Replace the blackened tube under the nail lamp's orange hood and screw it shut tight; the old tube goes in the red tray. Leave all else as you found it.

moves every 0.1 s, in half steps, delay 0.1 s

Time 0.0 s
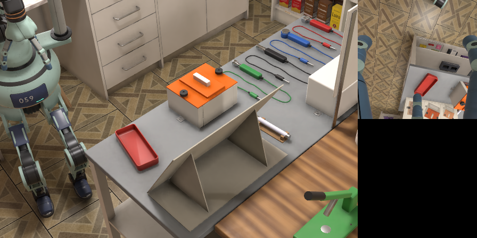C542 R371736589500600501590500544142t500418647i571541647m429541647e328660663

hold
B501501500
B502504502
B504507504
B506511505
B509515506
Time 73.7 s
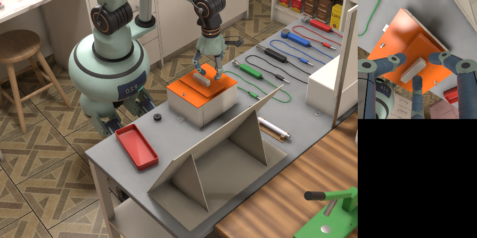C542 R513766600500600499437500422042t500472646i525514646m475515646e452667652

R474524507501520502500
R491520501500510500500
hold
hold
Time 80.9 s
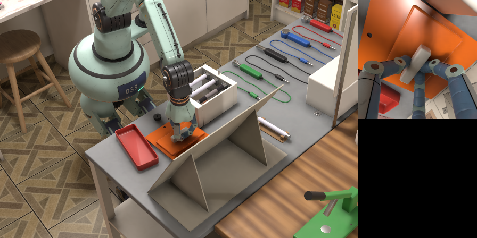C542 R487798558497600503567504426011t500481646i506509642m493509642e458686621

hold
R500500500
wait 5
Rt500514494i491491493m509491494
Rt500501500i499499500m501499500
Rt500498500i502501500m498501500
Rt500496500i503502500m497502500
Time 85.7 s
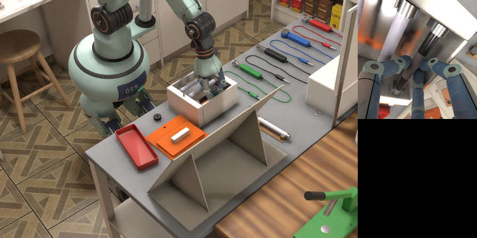C542 R514786594512598487566482427008t500481646i505507644m494507643e456670648

Rt500535476i470477468m531477468
Rm530477469
Ri471477469m529477469
Rt500534477
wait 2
R500496500t500534476i472476469m528476469
hold
Rt500534477i468479466m532479466
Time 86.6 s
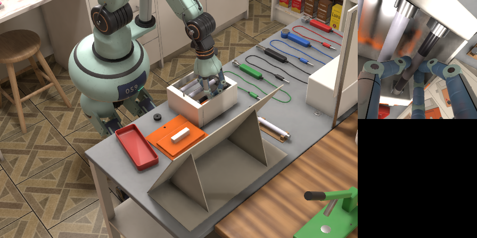C542 R514786594512598487566482427007t500481646i505506643m495506643e456670648

hold
R500500500
R500498500
R500492500
R500482500
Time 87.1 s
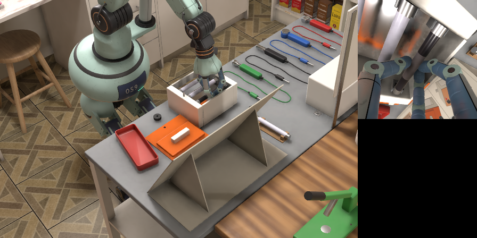C542 R514785594512598487566482427007t500482646i505507643m495506643e456670648

R500468500
R500458500
R500454500
R500456500
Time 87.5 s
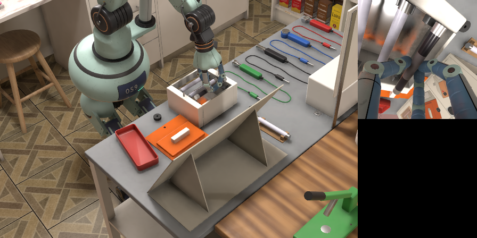C542 R514777594512598486566482427007t500482646i505507643m495506643e452667651

R500472500
hold
hold
hold
hold
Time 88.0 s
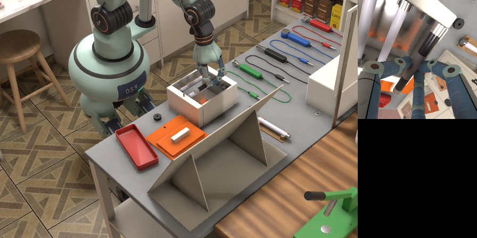C542 R514773594512598487566482427007t500482646i505507643m495506643e451667652

hold
hold
R500502500
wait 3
R497480499500506500500t500532480i470479470m530479470
R492464495501514502500t500528483i474481475m526481475
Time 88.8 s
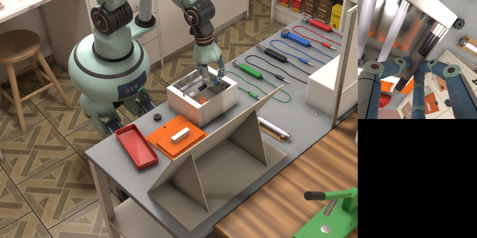C542 R514773594512598487566482427007t500482646i505507643m495506643e451667652

R466470479504530502500t500526485i476483479m524483479
R437490459504546502500t500524486i478484481m522484481
R420500446506556501500t500523488i480485483m520485483
R416502444506556501500t500522488i481485484m519485484
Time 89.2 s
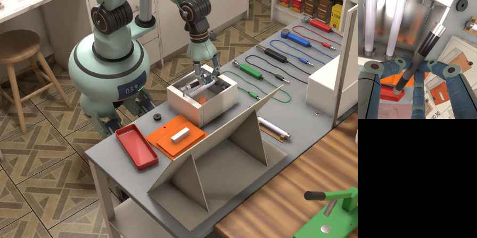C542 R507768590508599486549484414008t500481646i505507643m495507643e448665653

R415504442504558502500t500521489i481486485m518486485
R414506445505558504500t500521489i482487486m518487486
R413506443506558501500t500520489m517487486
R412504441506556501500
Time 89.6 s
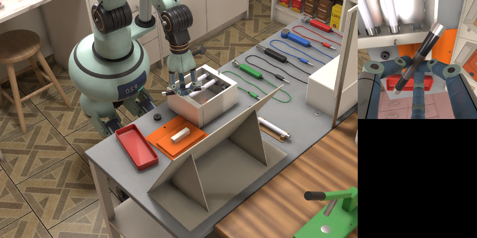C542 R486769576500599490502490401008t500481646i505506644m495506643e447667648

R413504443504556500500t500520490i483487486m517487487
R414506445504556500500
R417506445504556500500i483487487
R420510446504556500500
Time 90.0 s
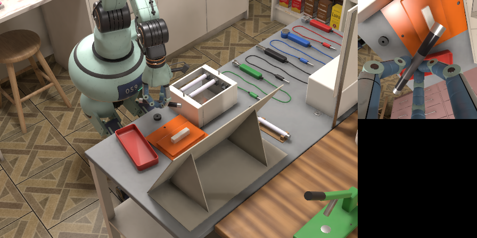C542 R470770565498600494466493406008t500481646i505506644m494506644e445668643

R429524452503556498500
R437538459503556498500
R452552468503554498500
R464562475501550497500
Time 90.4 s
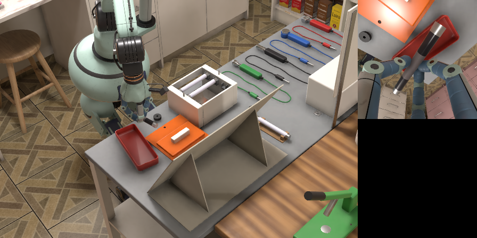C542 R453776553498600499426498433008t500481646i506506644m494506644e443675629

R479558485501536497500
R490546495499520498500
R497524499500508500500
hold
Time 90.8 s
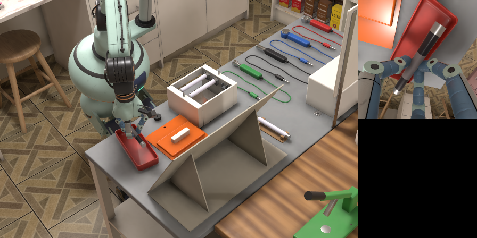C542 R449787551500600500413500451008t500481646i506506644m494506644e442678624

R502500499498500501500
hold
R500500500
R500504500
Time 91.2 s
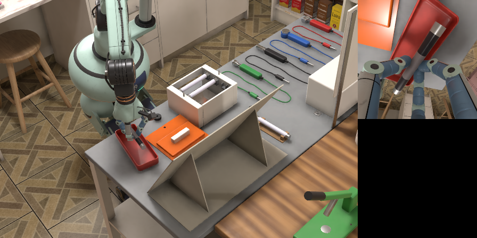C542 R449788551499600500412499452008t500481646i506506644m494506644e442678624

R500522500
R503542501
R502550499
R500548500
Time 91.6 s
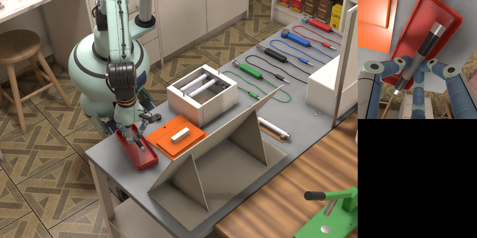C542 R449793551499600500412499452008t500481646i506506644m494506644e443680622

R500538500499500498500
R500528500t500515493i487490491m512490491
R500514500t500505498i495497497m504497497
Rt500499500i501500500m499500500
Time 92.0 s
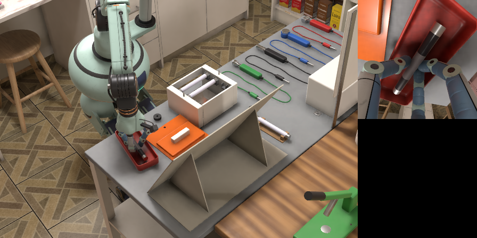C542 R449801551500600500412500452008t500480646i506506644m494506644e443683618

Rt500497500i503501500m498501500
Rt500497500i503501500m497501500
Rm498501500
hold
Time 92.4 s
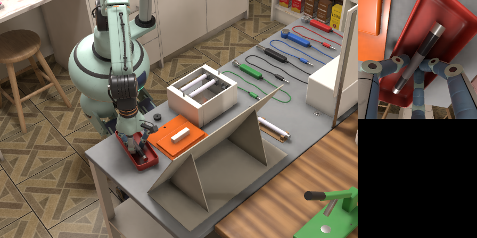C542 R449802551500600500412500452014t500477647i508508644m492508644e443683618

Rt500499500
hold
hold
hold
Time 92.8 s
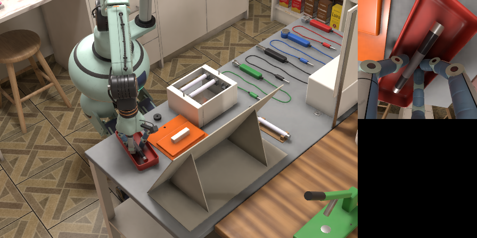C542 R449802551500600500412500452016t500476647i509508644m491508644e443683618

R500486500
R500468500t500494500i509504501m492504501
R504444502t500495500i512506502m488505502
R510426505498498501500t500497500i512505502m488505502
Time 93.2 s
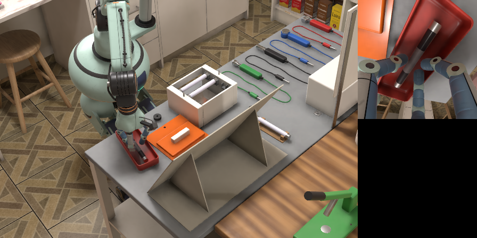C542 R449797551500600500412500452023t500473647i513510645m488510645e443682619

R526414512497494502500i508503501m491503501
R542414519496492505500i505501501
R559426527496492505500
R574442532495492503500m499500501
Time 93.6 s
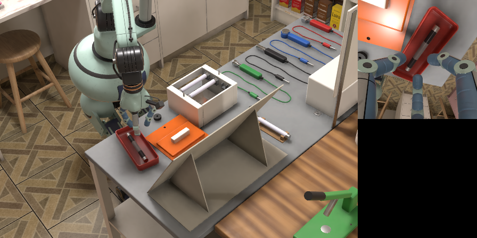C542 R456779554498600496414496448039t500471647i523514647m477514646e444675630

R586464537495492503500i501500500
R593482541495492503500
R596492542495492503500
R596498542494492501500
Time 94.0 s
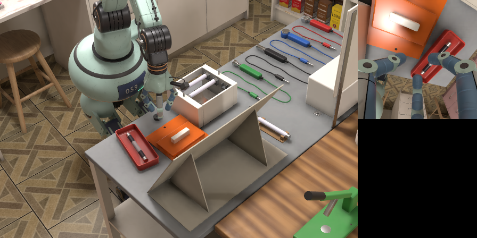C542 R475772562495600491418491443040t500471647i524514647m476514647e447671639

R596500542496492500500
R596500542496494500500
R595500540494494501500
R593500541494492501500
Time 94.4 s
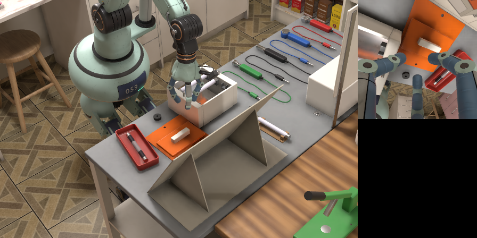C542 R498772572494599486422486439040t500472647i524514647m476514647e454671643

R595502545496492500500
R594502543496494500500
R597502536496494500500
R601504532494492501500
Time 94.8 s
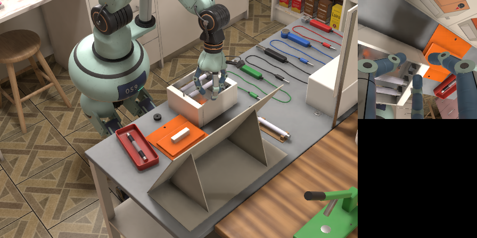C542 R516772581493598482425483436040t500472647i524514647m476514647e460673644

R599506519494492501500
R600510507494492501500
R599514486
R597518471
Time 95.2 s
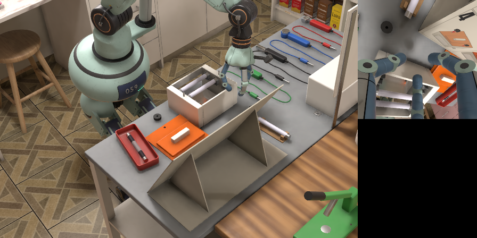C542 R538773584492597477429479433040t500472647i524514647m476514647e472680642

R589520455
R580524444
R564536440
R546548441
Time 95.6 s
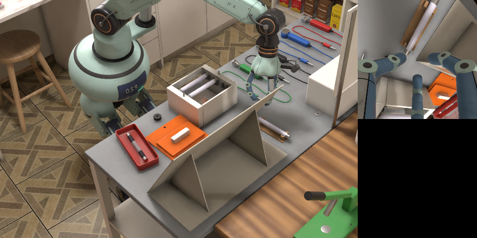C542 R557778574492597478429479433040t500472647i524514647m476514647e487698634

R524546455
R507536470
R499518487
hold
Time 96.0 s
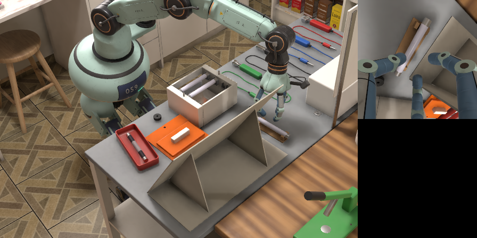C542 R561787566492597478429479433040t500472647i524514647m476514647e494713628

R501500497499500498500
hold
R500504500
R500516500499498498500
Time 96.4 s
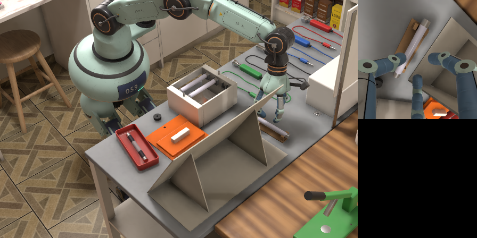C542 R562787565493597477429479433040t500472647i524514647m476514647e494714628

R500532500496498498500
R501542497
R502546499
R500542500
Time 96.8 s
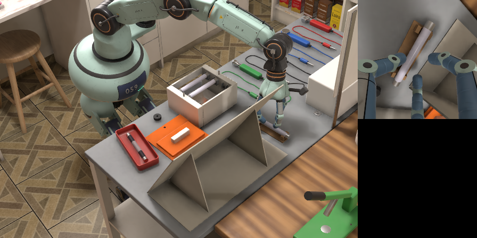C542 R562794565494597476429479433040t500472647i524514647m476514647e494714628

R500528500
R500514500
hold
hold
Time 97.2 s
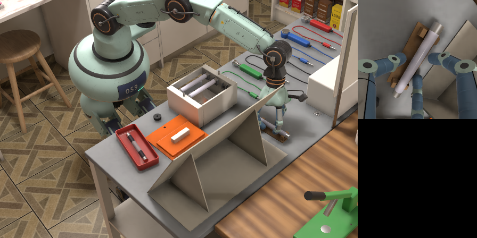C542 R562800565494597476429479433040t500472647i524514647m476514647e495716627

Rt500506500i495497500m506497500
Rt500512500i489494500m511494500
Rt500512500i489494500m511493500
Ri494497499m503498499
Rt500505497i494496496m507496496
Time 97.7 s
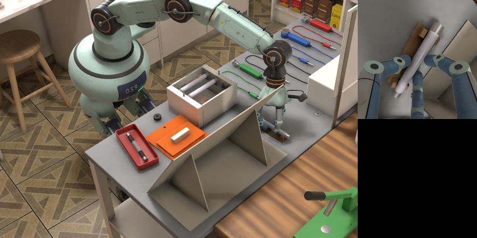C542 R562800565494597476429479433022t500481647i516510647m484510648e495716627

Rt500511493i487491491m515491490
Rt500517490i481487487m521486486
Ri486489491m515488490
Rt500519491i492490495m508488494
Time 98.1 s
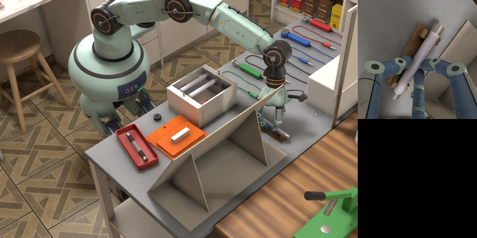C542 R562800565494597476429479433011t500482646i508507642m493508643e495716627

Rt500518491i494490496
Ri494489495m507488494
hold
Ri495488495m506486494
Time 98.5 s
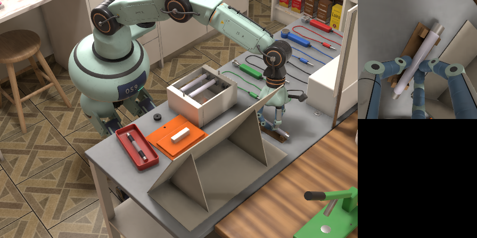C542 R562800565494597476429479433010t500481646i507507643m493507643e495716627

R500498500
R500486500
R498468501t500519490i496488495m505486494
R495446508
R490432518i497488496m504486494
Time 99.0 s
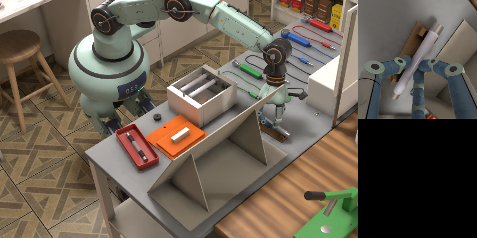C542 R562797565494597476429479433009t500481647i507506643m493507643e495715627

R479426534
R467424549500498500500t500520489i498488496m503486494
R449432559500490500500
R437446562502480499500i499488496m502486495
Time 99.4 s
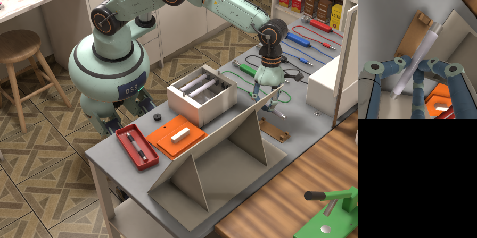C542 R557781572495597475429479432010t500480647i507506643m493506643e489700633

R431462556503472501500
R428474551501466502500
R442486536501458502500t500521489i500488497m501486496
R454492521503450501500
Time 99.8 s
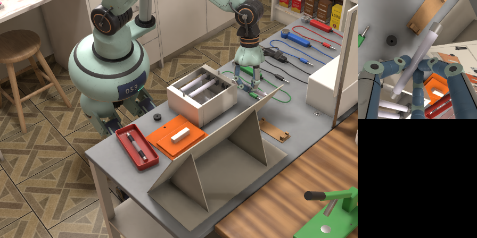C542 R543772584501597475444479420010t500480647i507505643m493506643e473680642

R462498514503446501500
R462498514503444501500
R461498512501444502500
R460500511501444502500
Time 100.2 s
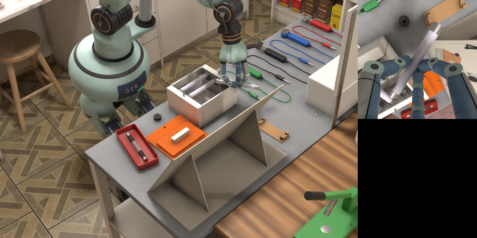C542 R534771588510597478480481404010t500480647i508505643m493506644e462673647

R460500511503444501500t500522488
R460500511503444501500
R460500511501444502500
R462500511501444502500
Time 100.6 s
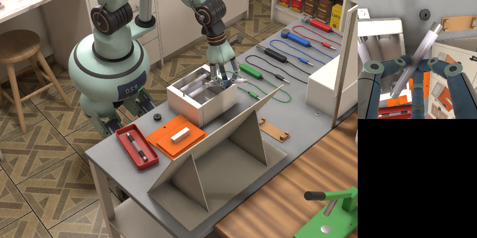C542 R524771591519597486526482405010t500480647i508505643m493506644e453668650

R462502511501444502500
R466504509501448502500
R472512508501458502500
R480522505501472502500
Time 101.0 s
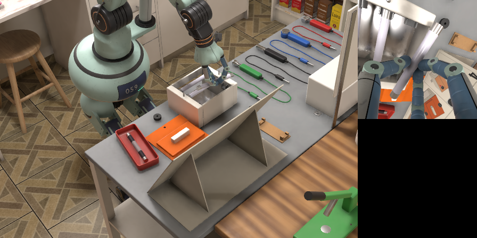C542 R517772593522597494557482420010t500480647i508505643m493506644e450667651

R489532502500486500500
R496536500
R498522501
hold
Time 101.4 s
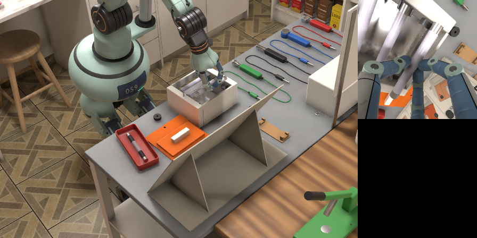C542 R514778594523597497567482428010t500480647i508505643m493506644e452668649

R500500500
hold
R500500500502498499500
R498502501505496497500
